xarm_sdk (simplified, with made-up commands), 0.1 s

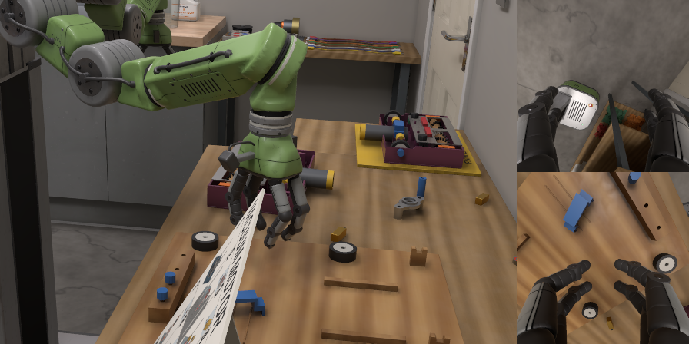R 486 -397 87, 0 -2 -100, -80 60 -1, 34, tips 19 -25 146, 18 25 147, -18 25 146, -18 -25 146. L 90 529 85, 0 0 -100, 92 39 0, 126, tips 18 74 147, 18 -74 147, -18 -74 147, -18 74 147. Base. Camera 557 -1329 524, -9 93 -35, 99 11 4
right.set_servo_cartesian([486.2, -396.7, 87.3, -179.3, -0.9, -127.2])
right.set_gripper_position(228)
right.move_thumb(18.6, -25.1, 146.3)
right.move_index(18.4, 24.7, 146.6)
right.move_middle(-18.4, 24.7, 146.5)
right.move_ring(-18.4, -25.1, 146.3)
left.set_servo_cartesian([90.2, 528.6, 85.2, 180.0, -0.2, 113.2])
left.set_gripper_position(850)
left.move_thumb(18.4, 74.0, 146.6)
left.move_index(18.4, -74.1, 146.5)
left.move_middle(-18.4, -74.1, 146.5)
left.move_ring(-18.4, 74.1, 146.5)
base.move(0.0, 0.0, 0.0)

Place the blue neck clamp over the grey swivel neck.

right.set_servo_cartesian([472.3, -462.9, 86.1, -179.5, -0.2, -148.1])
right.set_gripper_position(229)
right.move_thumb(18.6, -25.3, 146.4)
right.move_index(18.4, 24.7, 146.2)
right.move_middle(-18.4, 25.3, 146.4)
right.move_ring(-18.4, -25.2, 146.2)
left.set_servo_cartesian([90.2, 528.5, 84.7, 180.0, -0.1, 113.2])
base.move(0.0, 0.1, 0.0)
